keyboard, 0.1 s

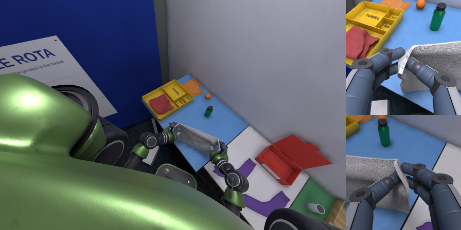R 273 682 192, 34 54 77, 94 -14 -32, 0, tips 0 -8 145, 12 4 147, -12 5 148. L 20 681 309, 35 54 76, 86 14 -49, 0, tips 0 6 145, 12 -6 147, -12 -7 143. Base. Camera 934, 0 87 50, 100 0 0

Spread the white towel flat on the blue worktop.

R> d1 f2 w4 L> d2 f1 w4
